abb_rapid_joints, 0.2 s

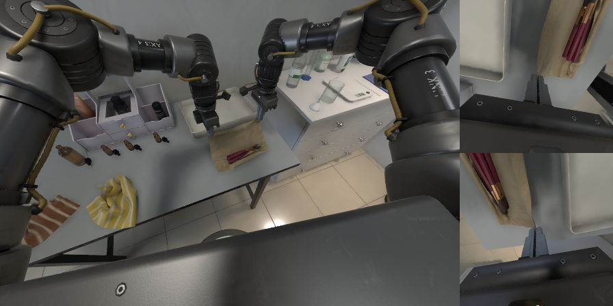R joints 108 23 -120 84 -69 18 46, 593 -236 108, 0 0 -100, 97 24 0, 2. L joints 108 -6 -116 78 -66 23 99, 539 -14 107, -1 0 -100, -97 -24 1, 2. Torso joints 628. Base. Head -11 55. Camera 121 -14 562, 56 -11 -82, -19 -98 0
T_ROB_R: MoveAbsJ [107.9,23.3,-119.7,84.5,-69.1,18.4,46.3], vmax, fine, tool0;
T_ROB_R: g_MoveTo 1.9;
T_ROB_L: MoveAbsJ [107.5,-6.4,-115.7,78.4,-66.3,22.8,99.5], vmax, fine, tool0;
T_ROB_L: g_MoveTo 1.9;
Set_torso [627.6];
Set_base [0.0,0.0,0.0];
Set_head [-10.8,55.4];

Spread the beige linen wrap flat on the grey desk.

T_ROB_R: MoveAbsJ [105.8,20.6,-120.7,78.5,-68.1,19.1,43.7], vmax, fine, tool0;
T_ROB_R: g_MoveTo 0.0;
T_ROB_L: MoveAbsJ [105.9,-7.0,-117.7,74.1,-65.4,23.2,96.2], vmax, fine, tool0;
T_ROB_L: g_MoveTo 0.7;
Set_base [0.2,0.0,0.0];
